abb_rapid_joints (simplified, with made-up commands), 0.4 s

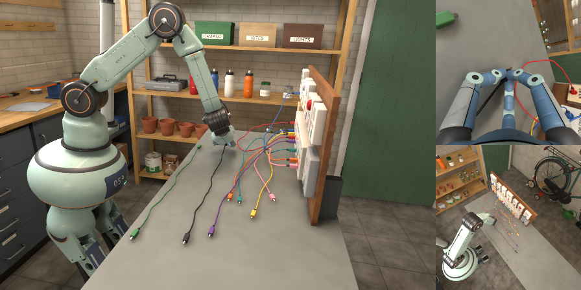R joints -12 37 115 -97 -50 88, 415 290 39, -1 79 -62, 87 32 39, 4, tips 0 -12 146, 4 2 144, -11 9 146. Torso joints 291. Base. Camera 621 -855 477, -19 91 -36, 98 22 3
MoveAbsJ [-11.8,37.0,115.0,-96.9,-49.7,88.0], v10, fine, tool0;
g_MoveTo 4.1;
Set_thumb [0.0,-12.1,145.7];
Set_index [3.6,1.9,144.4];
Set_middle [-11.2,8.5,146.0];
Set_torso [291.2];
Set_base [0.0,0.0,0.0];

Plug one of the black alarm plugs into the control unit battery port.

MoveAbsJ [-9.9,26.6,123.1,-84.1,-43.9,90.5], v200, fine, tool0;
g_MoveTo 0.0;
Set_thumb [0.0,-6.9,143.5];
Set_index [2.6,1.9,144.4];
Set_middle [-5.3,1.5,142.0];
